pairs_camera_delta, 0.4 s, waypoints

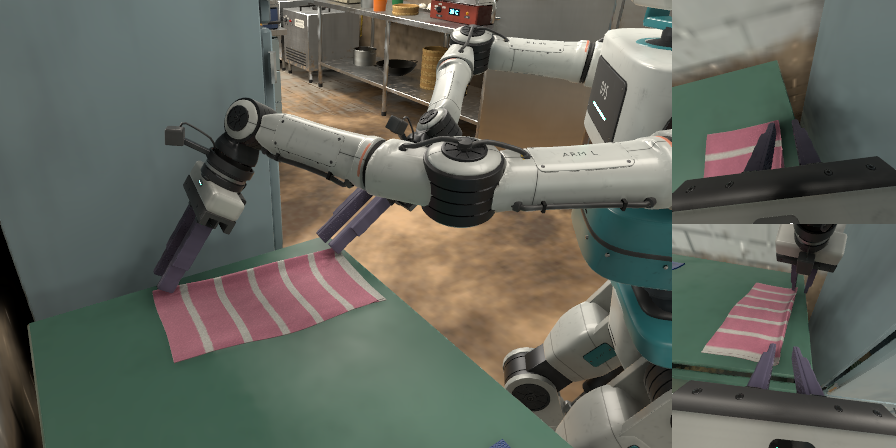R -7 24 871, -70 70 -9, -51 -42 75, 30. L -250 76 778, -53 83 20, -40 -45 80, 30. Camera 1353, 0 -87 -48

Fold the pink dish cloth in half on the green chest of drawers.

R: position x=+13 y=-39 z=-7 rotation rx=+0.1 ry=+0.1 rz=+0.0 | L: position x=+9 y=-40 z=-13 rotation rx=+0.0 ry=+0.0 rz=+0.1
